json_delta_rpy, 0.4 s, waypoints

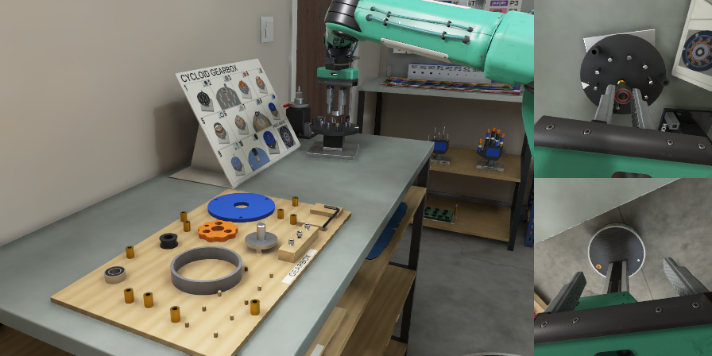R 346 -139 377, 0 1 -100, 0 -100 -1, 110. L 675 -75 129, 0 0 -100, 99 10 0, 22. Base. Camera -23 1126 403, 59 -74 -33, -78 -62 0

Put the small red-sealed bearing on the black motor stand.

{"right": {"position": {"x": 0.3, "y": 0.4, "z": 0.0}, "rotation": {"roll": -0.7, "pitch": 0.0, "yaw": 0.0}}, "left": {"position": {"x": -2.8, "y": 0.3, "z": -8.0}, "rotation": {"roll": -0.2, "pitch": 0.3, "yaw": 0.0}, "grip": 0.00}, "base": {"forward": 0.4, "left": -0.7, "turn_left": 0.0}}
